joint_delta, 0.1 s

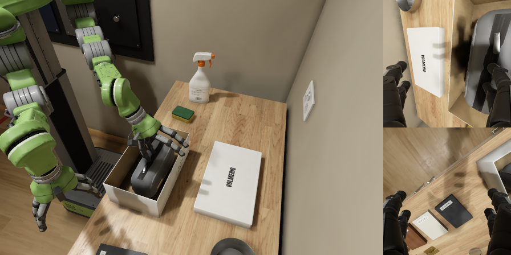R joints 39 36 76 6 107 163 11, 491 -536 194, 0 0 -100, 56 83 0, 126, tips 18 -74 147, 18 74 147, -18 74 147, -18 -74 147. L joints -47 72 12 20 5 -96 74, 659 -269 175, 56 -1 -83, -83 1 -56, 126, tips 18 73 147, 18 -73 147, -18 -73 146, -18 72 147. Torso joints 701. Camera 874 -745 818, -19 68 -71, 95 30 3

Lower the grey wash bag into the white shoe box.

R500499502499500500500500 L497494533501515464507500t500500500i500500500m500501501r500501500
